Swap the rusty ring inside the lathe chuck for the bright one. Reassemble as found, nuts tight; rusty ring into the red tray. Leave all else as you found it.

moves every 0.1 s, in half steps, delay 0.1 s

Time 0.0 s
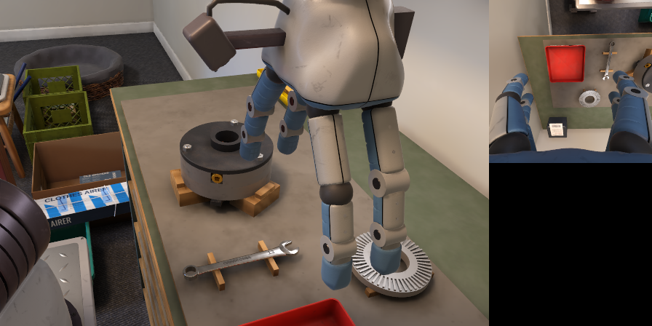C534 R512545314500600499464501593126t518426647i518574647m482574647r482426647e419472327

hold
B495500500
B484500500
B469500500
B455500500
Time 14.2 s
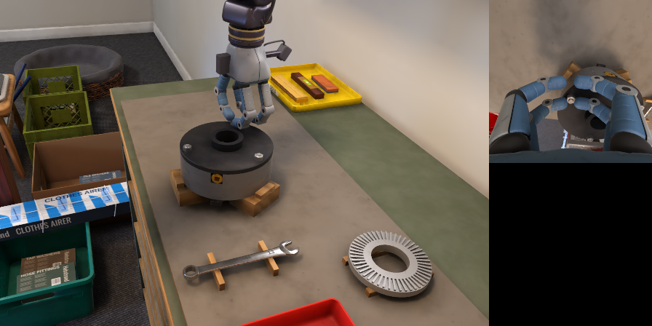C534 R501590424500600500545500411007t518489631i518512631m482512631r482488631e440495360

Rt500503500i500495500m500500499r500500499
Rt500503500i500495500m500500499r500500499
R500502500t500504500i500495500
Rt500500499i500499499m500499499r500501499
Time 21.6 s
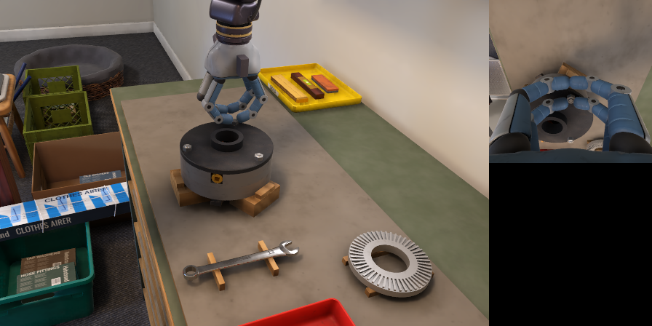C534 R495589426500600500588500548000t518493630i518506630m482512631r482489631e437493360

R493502496500458500500t500497500i500503500m500499498r500500499
R500502502499514502500t500494501i500508501m500502499r500497500
R508502506499570502500t500493501i500508501m500503499r500496500
R514500507500602500500
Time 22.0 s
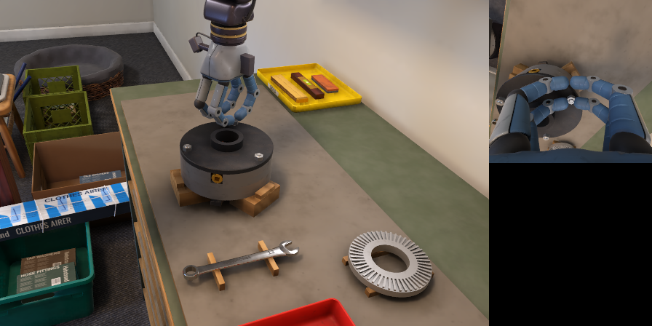C534 R493589425500600500568500574003t518490630i518509630m482513631r482488630e436492359

R516498506500610500500m500502500
R517500502500612500500
R516500500500612500500i500501500
R516500496500610500500
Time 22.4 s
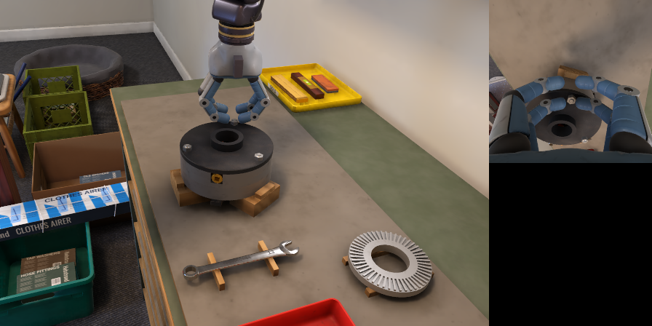C534 R497589426500600500600500502014t518485631i518515630m482515630r482485631e438494361

R515502492498610500500
R514500490498610500500t500505500i500497500m500497500r500503500
R512500489500610500500i500495500m500495500r500505500
R507498488500586498500t500505500
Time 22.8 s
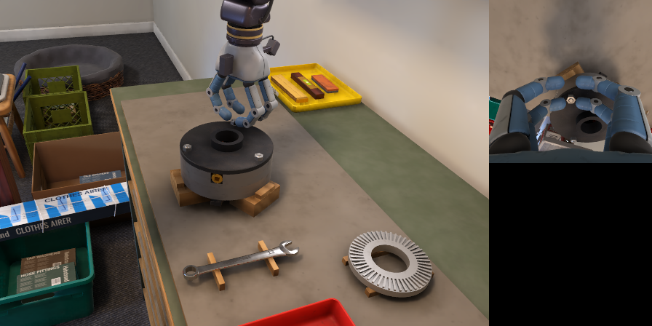C534 R500590425500600500569500428014t518485631i518515630m482515630r482485631e440495360

R502498493500542498500t500504500i500495500m500495500r500505500
R500500500500510500500t500503500i500495500m500495500r500500499
R500502500t500503500i500495500m500500499r500500499
Rt500504500i500495500m500500499
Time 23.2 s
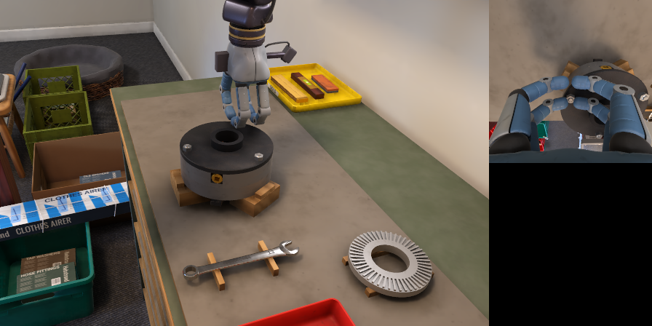C534 R501589423500600500536500407002t518491631i518509631m482512632r482488631e440494359

R500502500500498500500t500502500i500499500m500499499
Rt500501498i500497498m500495498r500504498
R500500500t500500498
hold
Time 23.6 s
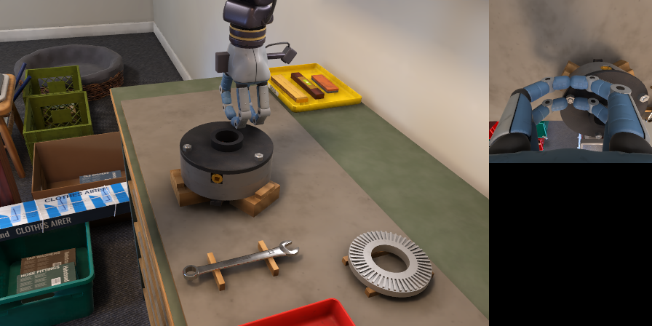C534 R501589423500600500537500407000t518493631i518506631m482511631r482487631e440494359

R499500504500476500500
R495500512500430500500i500499499
R491500514500400500500
R487500513500392500500
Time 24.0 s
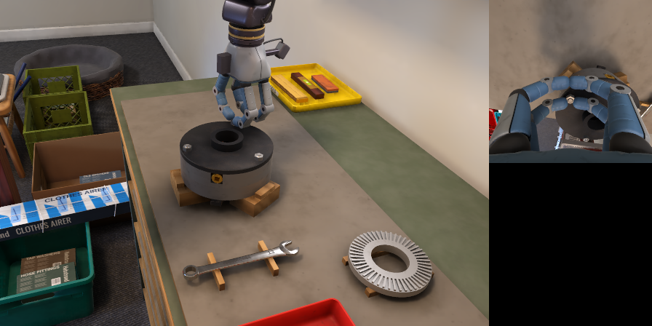C534 R500589425500600500566500425000t518492630i518506630m482511631r482488631e440495360

R486500510502390500500
R483500506502390500500i500498499
R482500502500390500500
R482500500500390500500
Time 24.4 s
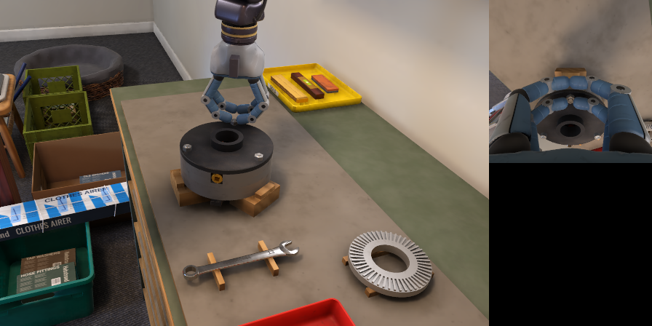C534 R497589426501600500600499497000t518492630i518506630m482512631r482488631e438494361

R483500496500390502500
R484500492500390502500
R488500493500414500500t500500499i500499499m500496498
R493500496500458500500t500497500i500503500m500499499r500500499
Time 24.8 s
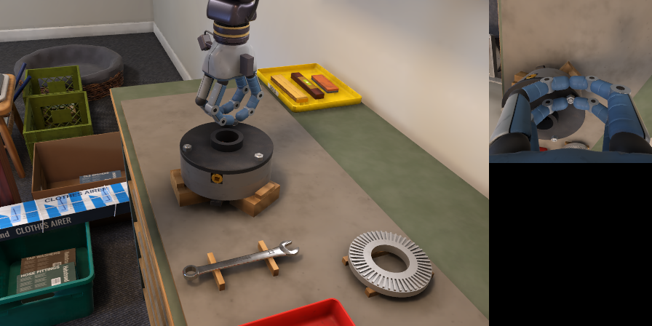C534 R494589425500600500571500571000t518492630i518506630m482512631r482488631e436492360

R500502502500514500500t500494501i500508501m500502499r500498500
R508502506500570500500t500493501i500509501m500504499r500497500
R512500507500602500500r500497501
R516498506500610500500
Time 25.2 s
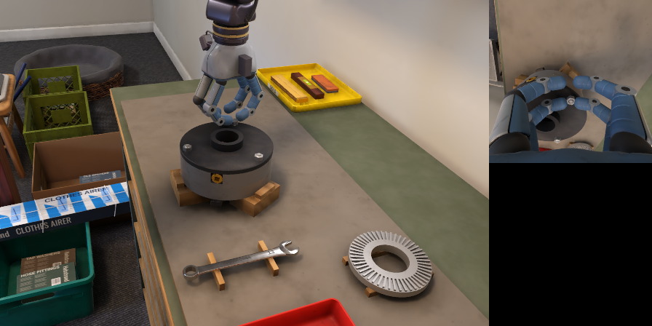C534 R494589426500600500585500552011t518486631i518513630m482514630r482486630e436493360

R517500502500610500500r500499500
R518500500500610500500
R518500496500612500500
R515502492500612500500
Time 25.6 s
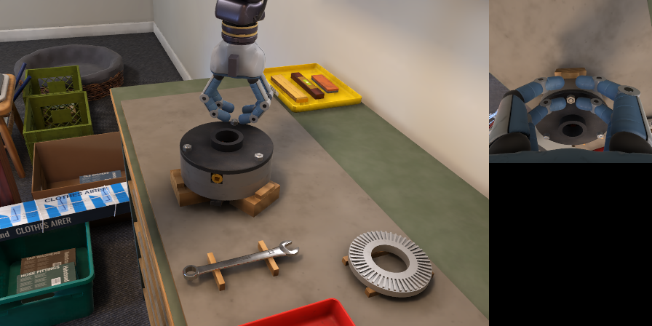C534 R498589426500600500596500472015t518484631i518515631m482516630r482485631e438494361

R512500491500610500500t500504500i500496500m500497500r500504500
R512500489500610500500t500506500i500495500m500495500r500505500
R508500490500586500500i500495500r500505500
R502500493500540500500t500504500i500495500m500495500r500505500
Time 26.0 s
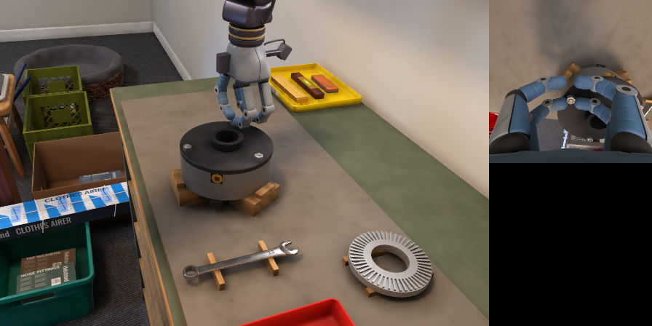C534 R501589424500600500545500411007t518489631i518512631m482513630r482488631e440495360

Rt500503500i500495500m500501500r500500499
R500500500t500503500i500495500m500501500r500500499
Rt500504500i500496500
Rt500499500i500499500m500499500r500501500
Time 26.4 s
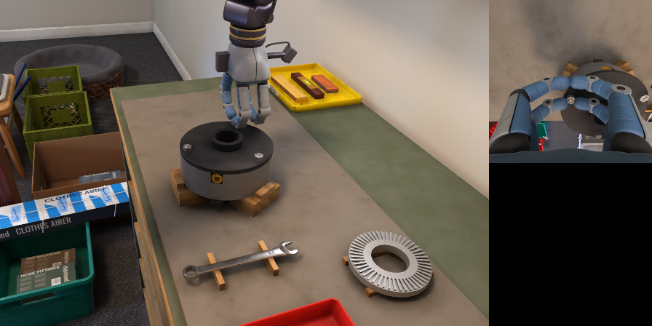C534 R501589424500600500536500407000t518492631i518507631m482513631r482488631e440494360

R499500502500474500500t500502498i500496497m500495498r500505498
R494500510500432500500t500501498i500496497
R491500513500402500500t500505497i500493495m500492496r500509496
R486500512500392500500t500501499i500497499m500496498r500505498
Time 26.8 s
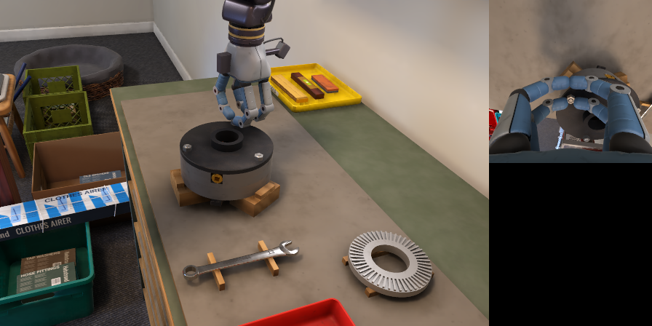C534 R500589425500600500565500424000t518493630i518506630m482512631r482488631e440495360

R485500508500390500500
R482500504500388500500
R482500502500388500500
R483500498500390502500t500502499r500504498
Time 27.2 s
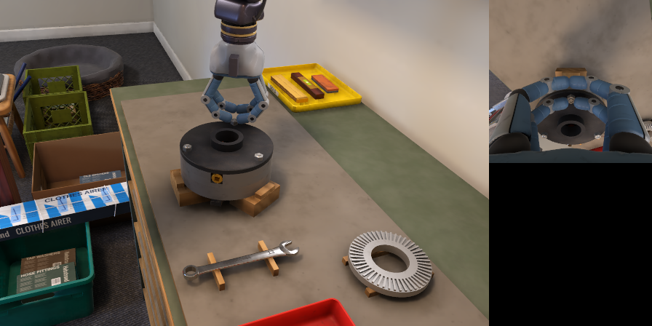C534 R497589426501600500600499498000t518492630i518505630m482513631r482489631e438494361

R484500494500390502500
R486500491502390500500
R490500492502414500500t500501499i500499498m500496498r500503498
R495500497500458500500t500497500i500503500m500499499r500500499
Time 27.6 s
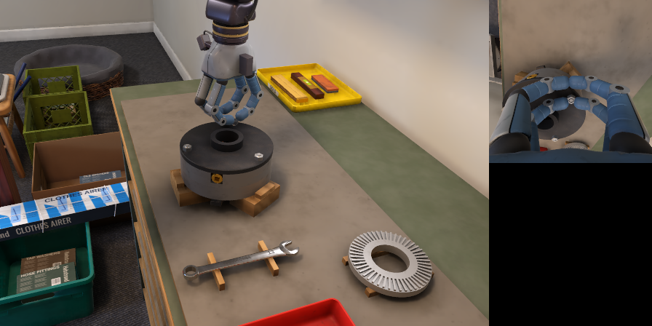C534 R494589425501600500571499571000t518492630i518505630m482513631r482489631e436492359

R502500501498514500500t500494500i500508500m500502499r500497499
R508500506500568500500t500493501i500509501m500503500r500496500
R512502507500602500500
R516500506500610500500
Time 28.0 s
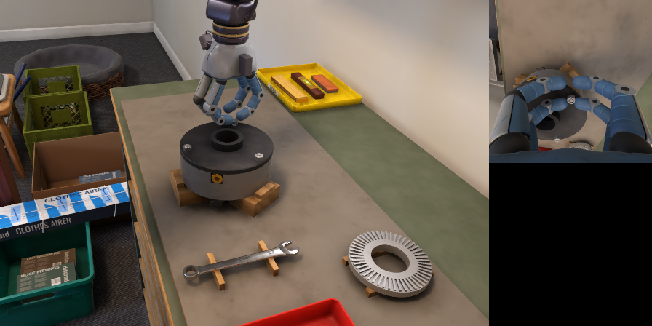C534 R494589426500600500585499552010t518486631i518512630m482514630r482486630e436492360

R517500504500610500500t500499500i500502500
R516498500500612500500
R516500496500612500500
R515502492500610500500
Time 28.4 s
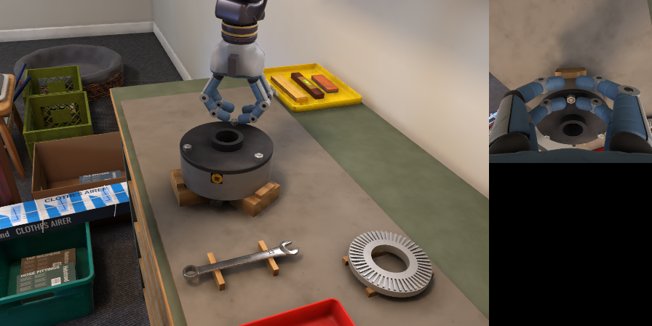C534 R498589426500600500596500471014t518485631i518515631m482515631r482485631e438494361

R514500490500610500500t500504500i500496500m500496500r500503500
R512500489500610500500t500506500i500495500m500495500r500505500
R508500490500586500500i500495500m500495500r500505500
R502500493500540500500t500504500i500495500m500495500r500505500
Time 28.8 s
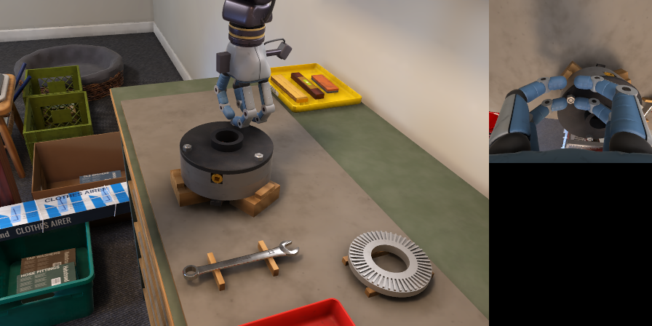C534 R501589424500600500545500411007t518489631i518512631m482512631r482488631e440494360

Rt500503500i500495500m500500499r500500499
Rt500503500i500495500r500500499
R500502500t500504500i500495500
Rt500500499i500498499m500497499r500503499
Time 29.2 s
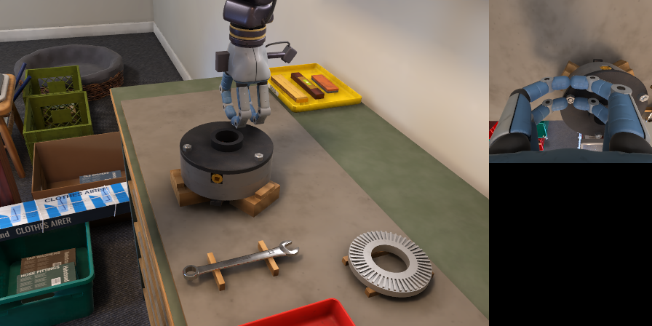C534 R501589423500600500536500407000t518493631i518507631m482512630r482488631e440494359

Rt500502497i500495496m500493497r500507497
Rt500500498i500498497m500496499r500505498
hold
R499500504500476500500i500499499
R494500510500430500500
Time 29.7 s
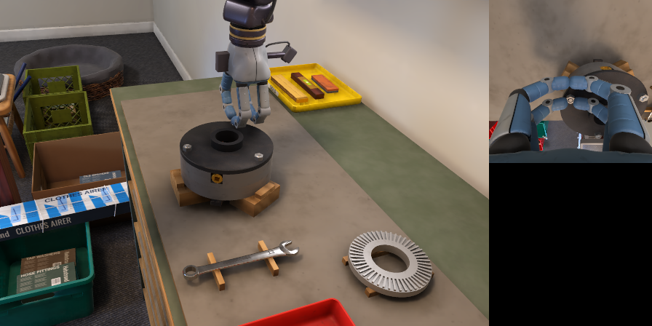C534 R501589423500600500537500407000t518492630i518506630m482511631r482488631e440494359

R491500513500400500500m500496498
R486500512500392500500r500504498
R484500510500390500500
R483500506500390500500
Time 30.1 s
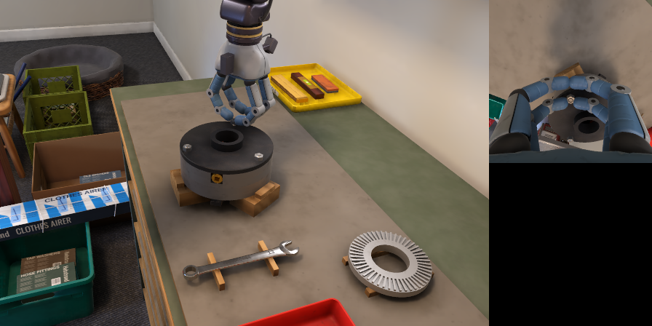C534 R499589426500600500585500448000t518492630i518506630m482512631r482488631e439495361

R482500502500390500500
R483500498500390502500
R485500495500390502500
R486500493502390500500
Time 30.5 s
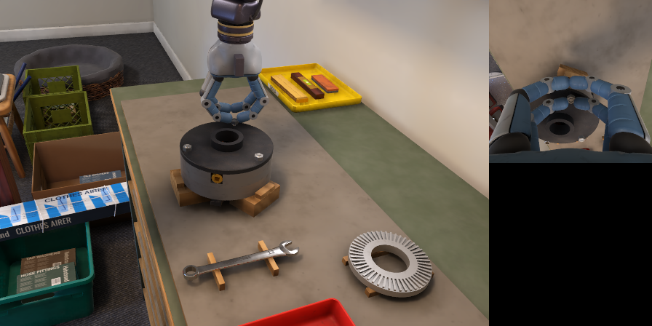C534 R496589426500600500596500529000t518492630i518506630m482512631r482489631e437493360

R488500493502414500500t500500499i500499499m500496498
R495500495500458500500t500497500i500503500m500499499r500501499
R500502502498514500500t500494501i500508501m500502500r500497500
R508500506498570500500t500493501i500509501m500503500r500496500
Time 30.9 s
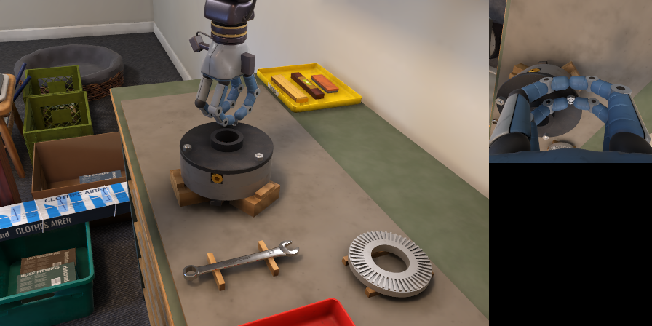C534 R493589425500600500563500578000t518492629i518506630m482512631r482488631e435492359

R513500509500602500500m500503500
R516500506500610500500
R517500502500610500500
R518500500500610500500
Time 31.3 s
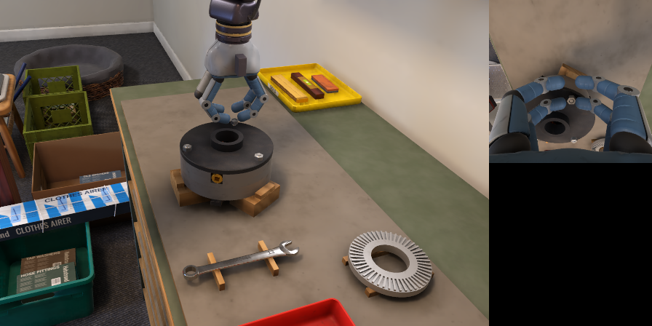C534 R496589426500600500597500523014t518485630i518515631m482515631r482485631e437494361

R518500496500610500500
R515500492500612500500
R512500491500612500500t500505500i500497500m500496500r500504500
R511500487498610500500t500506500i500495500m500495500r500505500
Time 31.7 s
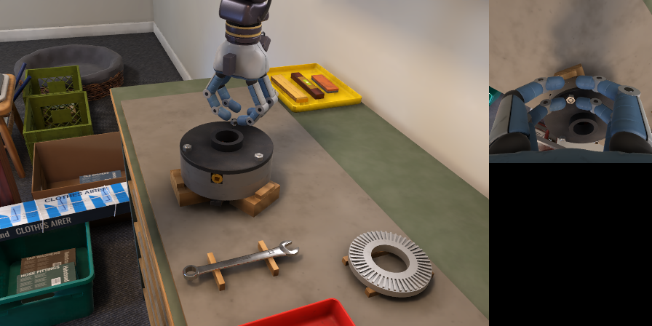C534 R499589426500600500582500443015t518485630i518515631m482515631r482485631e439495361

R508500490498584500500m500495500r500505500
R503500495500540498500t500504500i500495500m500495500r500505500
Rt500503500i500495500m500499499r500500499
Rt500503500i500495500r500500499
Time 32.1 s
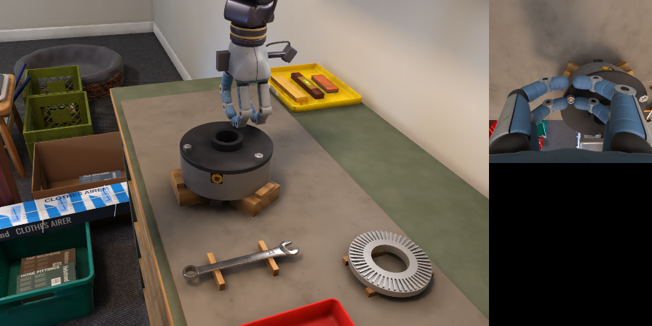C534 R501589424500600500536500407004t518491630i518510631m482512631r482488631e440494360

Rt500504500i500495500
Rt500499500i500499499m500497499r500503499
R499500502500474500500t500501498i500496497m500493497r500507497
R494500510500432500500t500500498i500498497m500495498r500504498
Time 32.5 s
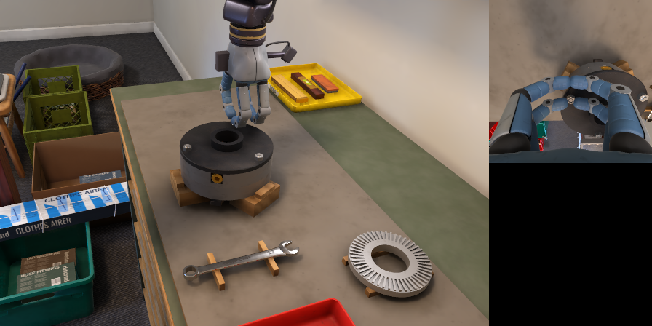C534 R501589424500600500536500407000t518493631i518507631m482512631r482488631e440494360

R491500513500402500500t500502498i500496497m500494497r500506497
R486500512500392500500t500500499i500499499m500496498r500504498
R483500508500390502500
R483500506500388502500
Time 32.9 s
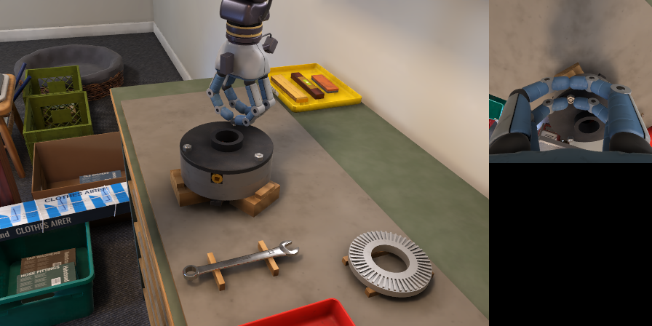C534 R499589426501600500585499448000t518493629i518506629m482512631r482488631e439495361

R482500502502388500500t500501500m500495498r500504498
R483500498502390500500
R484500494500390500500
R486500491500390500500
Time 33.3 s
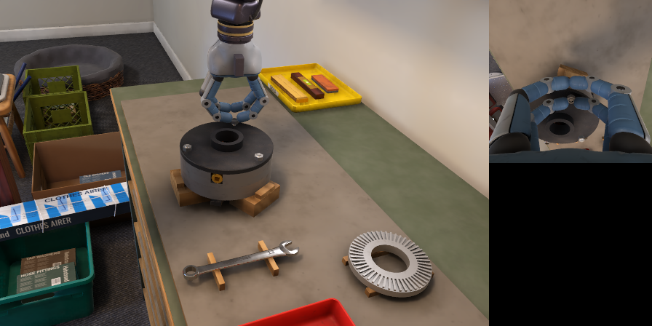C534 R496589426500600500596500529000t518492630i518506629m482512631r482489631e437493360

R490500492500414502500t500499500m500496498r500503498
R495500497500458502500t500497500i500503500m500499498r500500499
R500502502500514500500t500494501i500508501m500502499r500497500
R508502506500570500500t500493501i500509501m500503500r500496500
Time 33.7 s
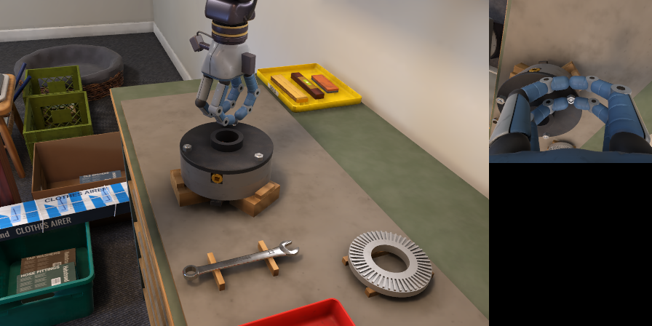C534 R493589425500600500563500578000t518491630i518506629m482512631r482488631e436492359

R514500507498602500500t500495501m500503500
R516500506498610500500
R515500505500610500500
R516498500500612498500
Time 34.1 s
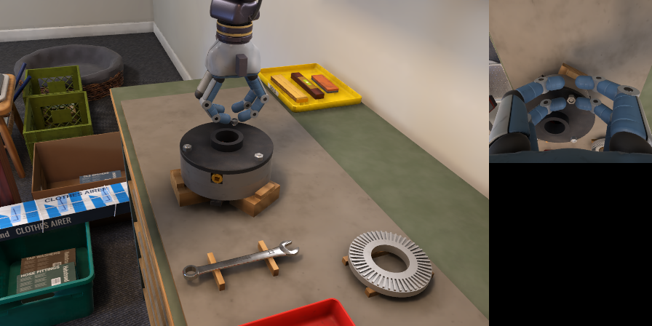C534 R496589426500600500597500523014t518485631i518515630m482515631r482485631e437494361

R518500496500612498500
R515502492500610500500
R514500490500610500500t500505500i500497500m500497500r500504500
R511500487500610500500t500506500i500495500m500495500r500505500
